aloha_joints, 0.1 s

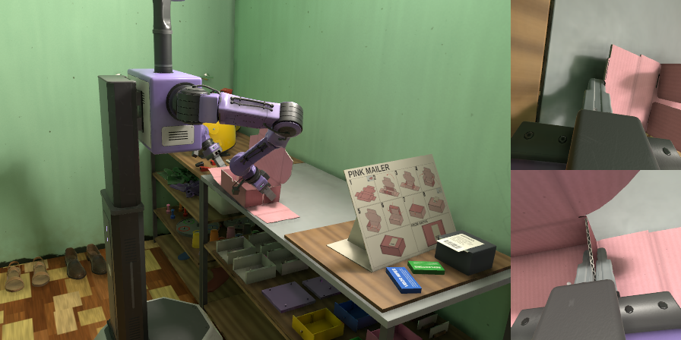R joints 87 30 46 120 -145 -80 151, 446 -96 37, 69 7 -72, 1 -100 -8, 6. L joints 98 87 38 120 -104 -18 48, 413 298 38, 44 -42 -79, 1 -88 47, 0. Torso joints 778. Base. Camera -386 -1506 649, 45 84 -30, 89 -46 4
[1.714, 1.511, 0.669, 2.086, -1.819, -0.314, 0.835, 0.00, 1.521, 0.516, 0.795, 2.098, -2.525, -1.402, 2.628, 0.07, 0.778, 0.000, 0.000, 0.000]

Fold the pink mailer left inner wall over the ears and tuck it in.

[1.771, 1.555, 0.713, 2.197, -1.855, -0.460, 0.979, 0.00, 1.490, 0.508, 0.791, 2.077, -2.578, -1.433, 2.669, 0.00, 0.777, 0.000, 0.000, 0.000]
